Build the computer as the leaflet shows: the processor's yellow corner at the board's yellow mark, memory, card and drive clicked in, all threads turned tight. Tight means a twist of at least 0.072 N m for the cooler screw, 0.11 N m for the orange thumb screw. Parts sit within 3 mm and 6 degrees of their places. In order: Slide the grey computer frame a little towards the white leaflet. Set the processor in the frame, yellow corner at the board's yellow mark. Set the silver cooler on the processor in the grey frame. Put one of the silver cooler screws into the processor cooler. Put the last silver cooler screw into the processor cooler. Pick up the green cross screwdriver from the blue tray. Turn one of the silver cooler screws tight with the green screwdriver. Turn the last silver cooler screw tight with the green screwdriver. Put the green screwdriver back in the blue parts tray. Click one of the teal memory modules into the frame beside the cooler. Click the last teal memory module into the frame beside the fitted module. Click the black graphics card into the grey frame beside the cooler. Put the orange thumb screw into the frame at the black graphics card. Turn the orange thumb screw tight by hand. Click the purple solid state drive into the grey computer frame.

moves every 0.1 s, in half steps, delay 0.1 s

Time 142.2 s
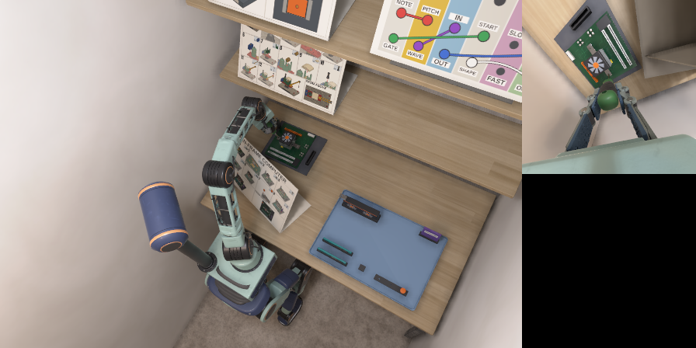C564 R424906492509597521420520443031e394816395

R500508500
hold
R500508500499506502500
R502508501503532508500
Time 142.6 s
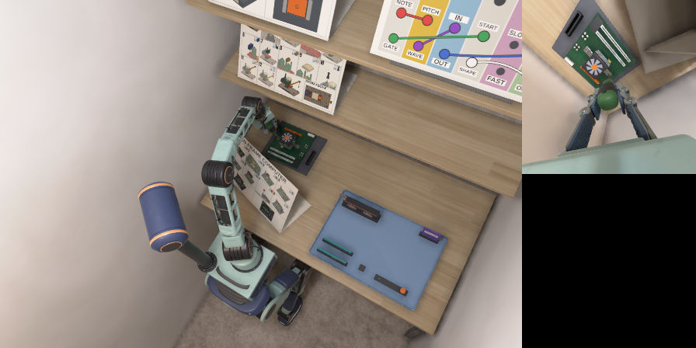C564 R424906492509597521416519449031e394816395

R504508501505562515500
R504508501504574517500
R504508501505572515500
R502508501503546510500
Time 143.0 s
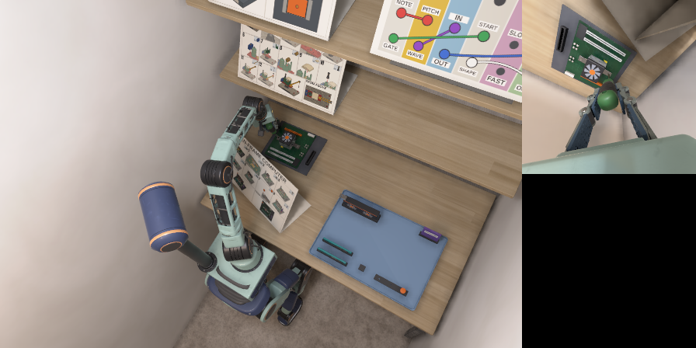C564 R425906492509597521402512484031e392816396

R502508501500518504500
hold
hold
R501508503499510502500
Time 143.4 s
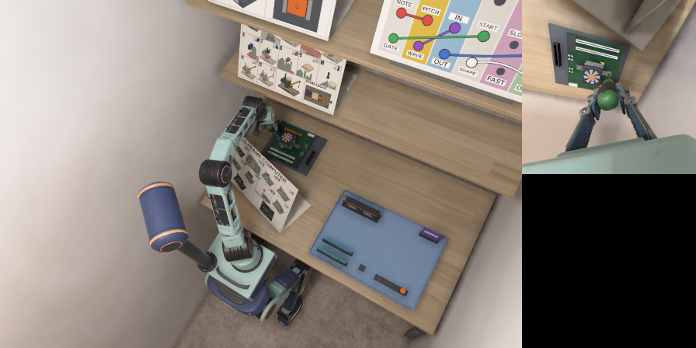C564 R425906492509597521400508505031e391816396

R501506503500520504500
R501506503501516503500
hold
hold
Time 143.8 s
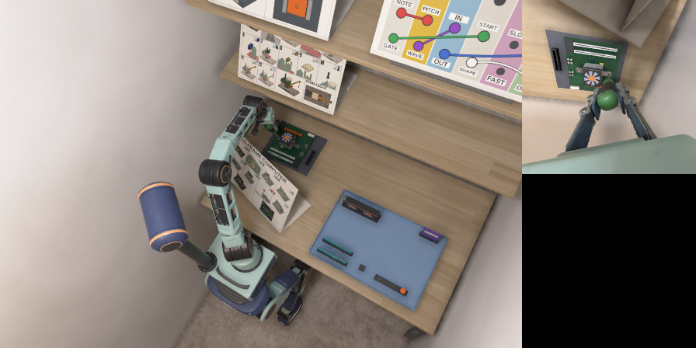C564 R425906492509597520401506515031e391816397

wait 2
R500494500
R499482497500492500500
R497480497497458492500
R494490498494420483500
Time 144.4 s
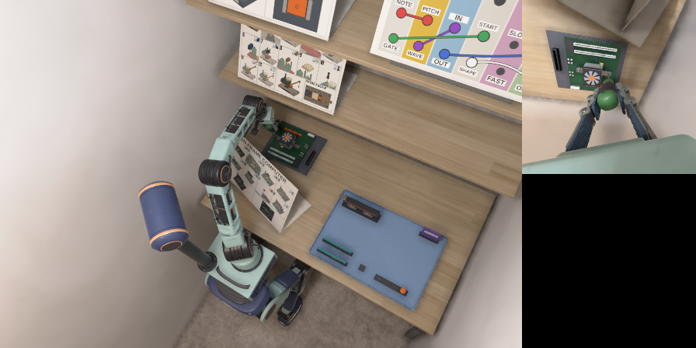C564 R425904492509597521401506513031e391816396

R495502502491402477500
R496502500491400477500
R496500499491400479500
R495500496491400479500
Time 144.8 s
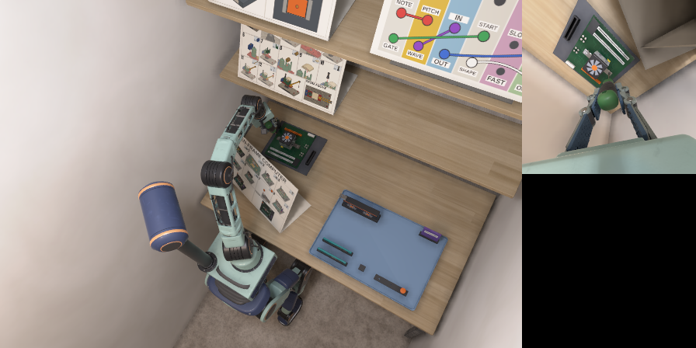C564 R424904492509597521417519448031e394815395

R495500496491400479500
R497500497491406479500
R499500497494442487500
R501500498499482497500
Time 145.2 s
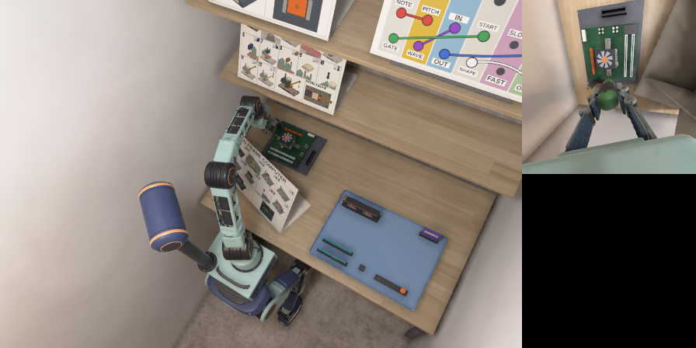C564 R423904491509597520478522405031e397814393

R500500500500496500500
hold
hold
hold
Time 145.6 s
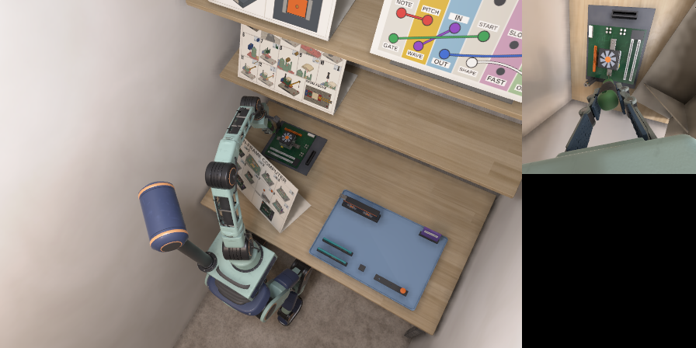C564 R423904491509597520487522403031e397814393

hold
R497504501
R497506501
R499504502
hold
